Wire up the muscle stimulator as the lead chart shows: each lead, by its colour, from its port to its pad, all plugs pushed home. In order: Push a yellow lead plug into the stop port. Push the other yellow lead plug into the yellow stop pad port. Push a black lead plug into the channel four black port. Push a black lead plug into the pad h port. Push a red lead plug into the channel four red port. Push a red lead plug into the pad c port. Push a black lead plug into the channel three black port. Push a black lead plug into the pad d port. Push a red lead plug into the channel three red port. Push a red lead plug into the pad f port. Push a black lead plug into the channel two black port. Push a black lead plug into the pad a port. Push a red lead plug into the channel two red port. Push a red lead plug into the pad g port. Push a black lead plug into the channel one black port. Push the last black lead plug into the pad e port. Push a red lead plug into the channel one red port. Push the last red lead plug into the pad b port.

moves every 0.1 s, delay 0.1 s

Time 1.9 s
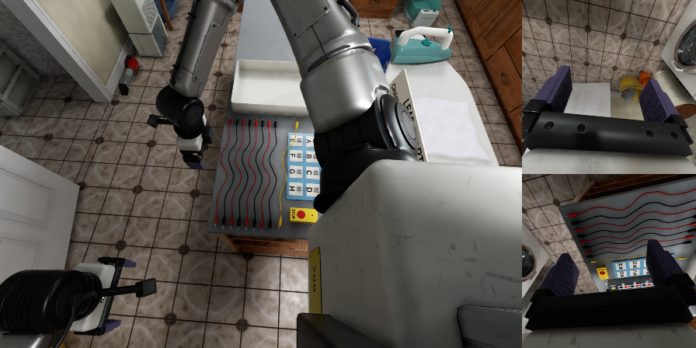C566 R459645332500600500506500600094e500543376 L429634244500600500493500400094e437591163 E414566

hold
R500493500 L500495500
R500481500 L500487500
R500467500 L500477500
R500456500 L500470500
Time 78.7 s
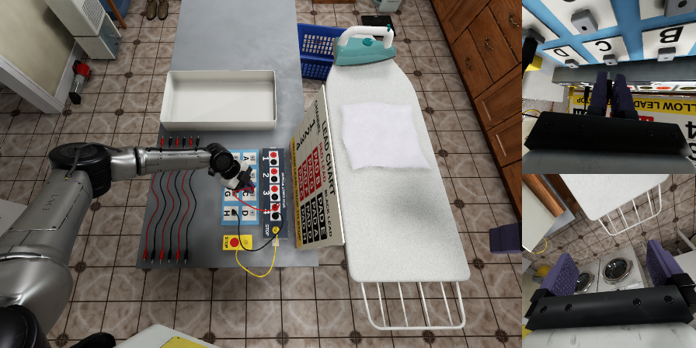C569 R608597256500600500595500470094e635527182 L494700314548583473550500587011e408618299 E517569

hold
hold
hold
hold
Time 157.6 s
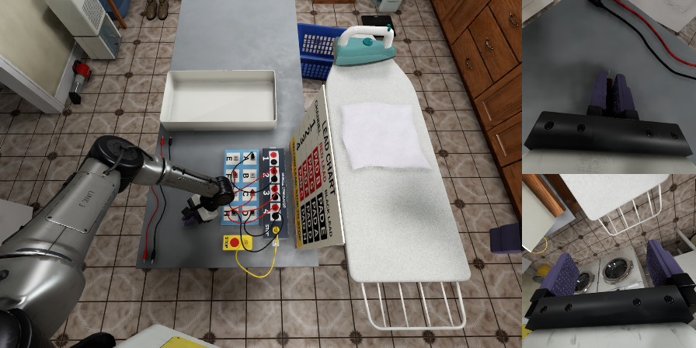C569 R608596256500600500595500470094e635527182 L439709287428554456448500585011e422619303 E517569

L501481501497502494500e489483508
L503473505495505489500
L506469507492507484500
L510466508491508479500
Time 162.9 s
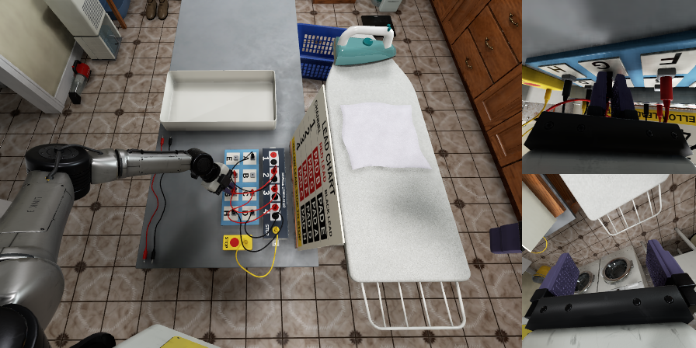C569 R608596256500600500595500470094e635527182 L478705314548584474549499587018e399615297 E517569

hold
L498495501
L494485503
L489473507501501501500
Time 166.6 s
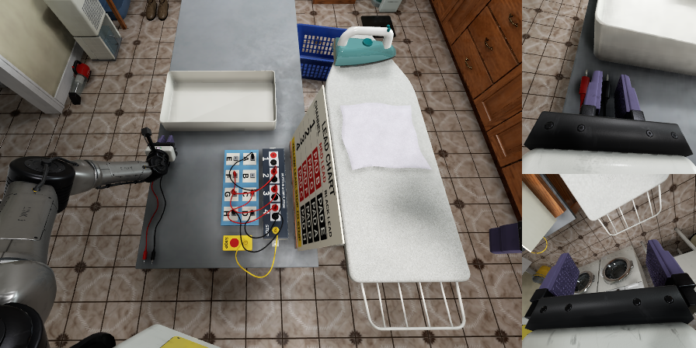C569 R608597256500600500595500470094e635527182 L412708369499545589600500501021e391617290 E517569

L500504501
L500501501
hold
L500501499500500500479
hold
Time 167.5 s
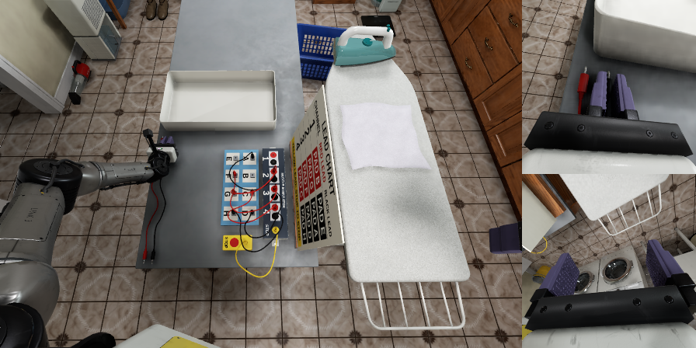C569 R608597256500600500595500470094e635527182 L412709369500545589600500501010e392618290 E517569

hold
hold
L502490499499499498500
L506479498498498496500
L514469498496495491500
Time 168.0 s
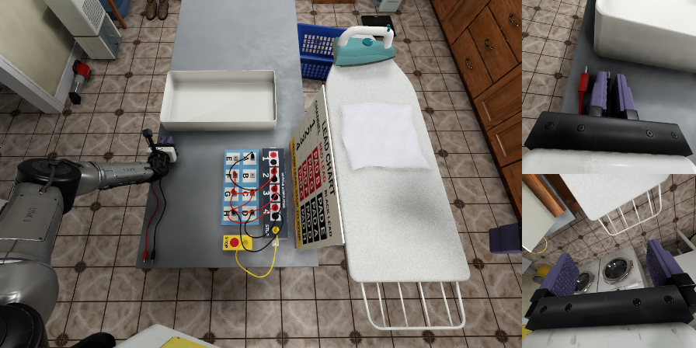C569 R608597256500600500595500470094e635527182 L413706369499546589600498502010e389615290 E517569

L524464496494493486500
L535462493491491482500e485471506
L542463491488490479500e491473508
L546467490486490479500e496479508
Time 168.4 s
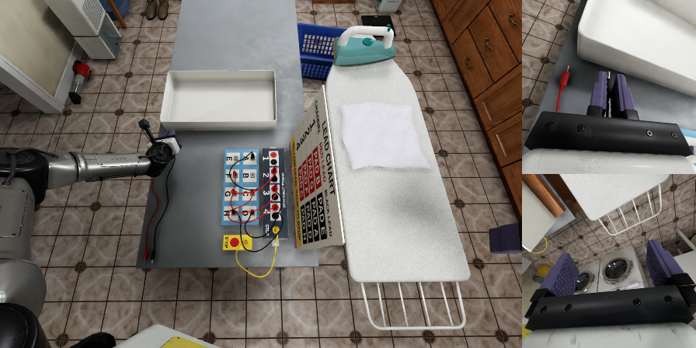C569 R608597256500600500595500470094e635527182 L425690366501556583596477515010e382603292 E517569

L548472489485491479500e501483510
L549477489484491479500
L550480489482491480500
L552483488480492481500
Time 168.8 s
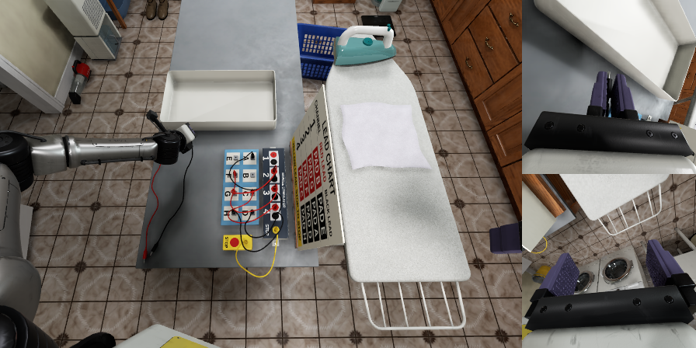C569 R608596256500600500595500470094e635527182 L445678361510572568581454536010e384596297 E517569

L553486488479492482500
L553489488479492483500
L554492487478492484500
L554494486477491486500e531498518
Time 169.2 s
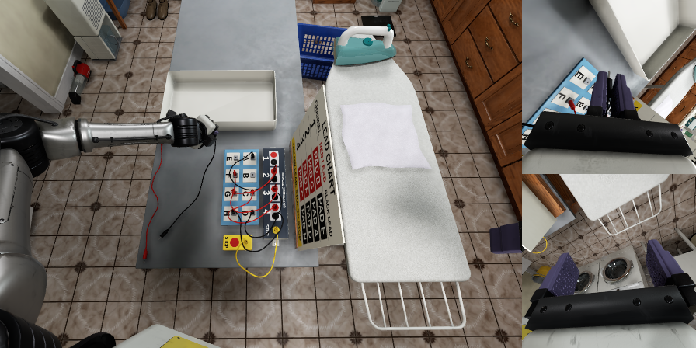C569 R608596256500600500595500470094e635527182 L469673355524586545562451561010e394595304 E517569

L555496486476491488500e535500518
L556500485476491489500e538507515
L557506484476490490500e541514511
L554516484476490492500e546521507
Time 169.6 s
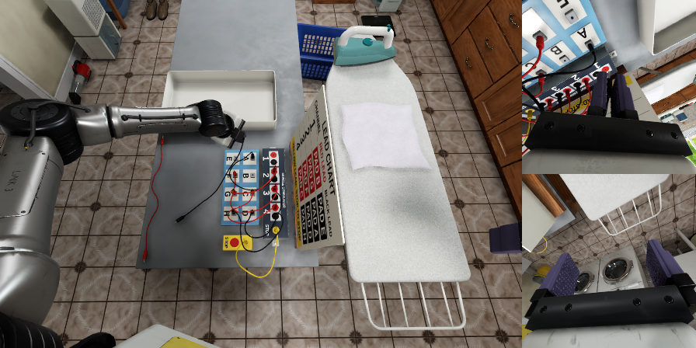C569 R608597256500600500595500470094e635527182 L493672349536592516544468584010e411598310 E517569

L549527486477490494500e547527501
L535534489481491495500e539529495
L522537492485492496500
L510533496491495498500
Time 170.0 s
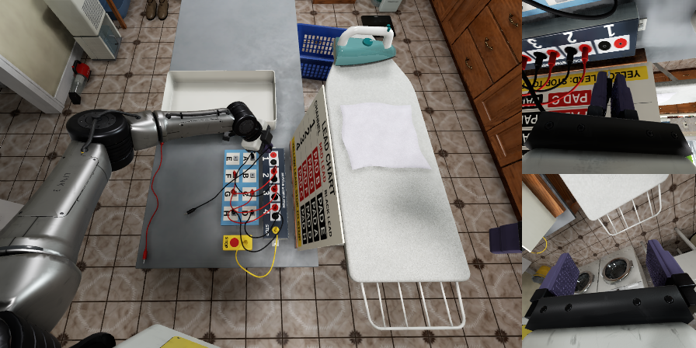C569 R608597256500600500595500470094e635527182 L512684343544590492529494595010e429611309 E517569

L504525498496498500500
L500516500499499500500
L499510500
hold
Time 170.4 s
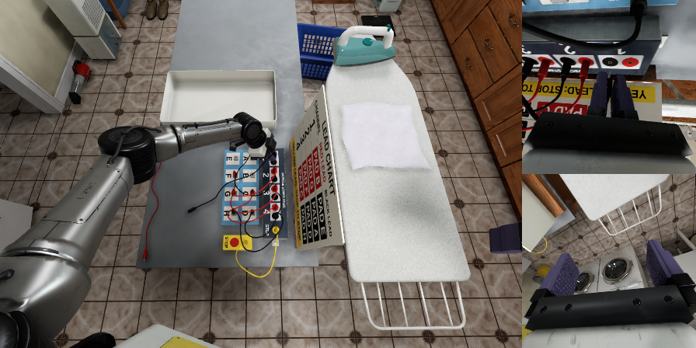C569 R608597256500600500595500470094e635527182 L514694342545588488526500597010e433616306 E517569

L500501501
hold
hold
hold
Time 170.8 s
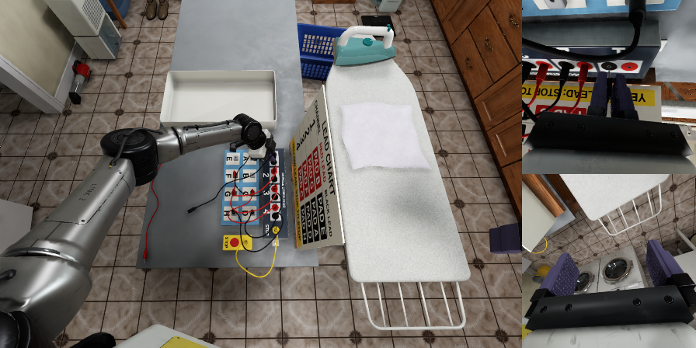C569 R608597256500600500595500470094e635527182 L514695342545589488526500597010e434616306 E517569

L499502500
L498504499
L499505499
L500505500
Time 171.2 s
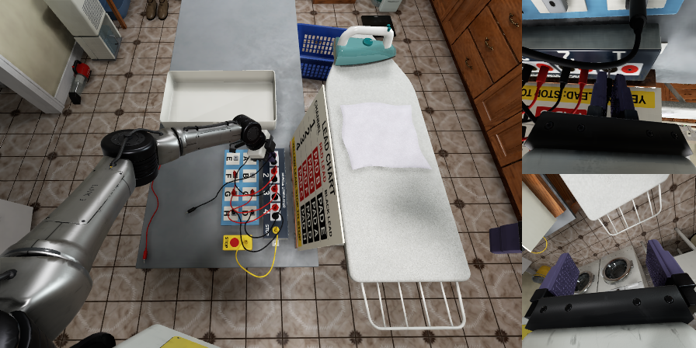C569 R608597256500600500595500470094e635527182 L513696342545589488526500597010e434617306 E517569

L500506500
L500508500
L499511500
L499512499
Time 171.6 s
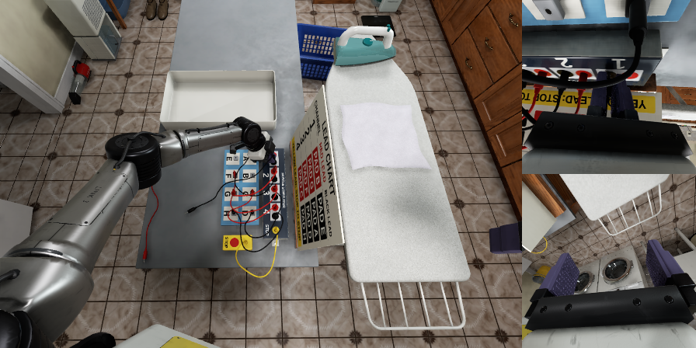C569 R608597256500600500595500470094e635527182 L513699342546588488526500597010e435619305 E517569

L499510499
L499506499
L499502499
L499500499
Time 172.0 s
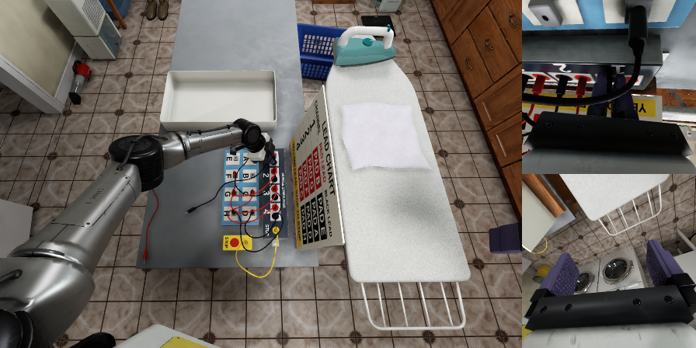C569 R608597256500600500595500470094e635527182 L514700342546588488526500597010e436619304 E517569

L499499500
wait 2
L499499500500500500515
L499499500500500500511
hold
